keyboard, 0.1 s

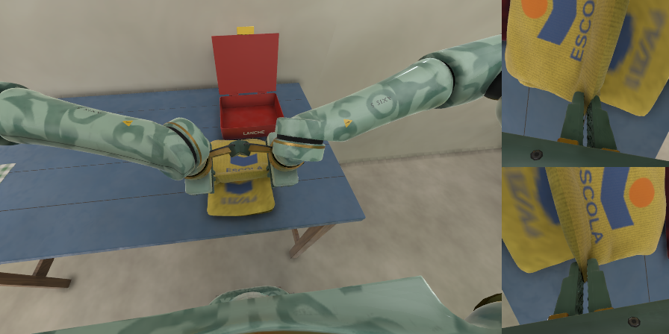R 54 399 272, -10 93 34, -10 -35 93, 7. L -104 398 257, 3 93 37, 11 37 -92, 6. Base. Head -7 54. Camera 509, 0 81 58, 100 0 0

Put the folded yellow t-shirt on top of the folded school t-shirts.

R> d1 f6 s8 x3 L> d1 f6 s8 x1
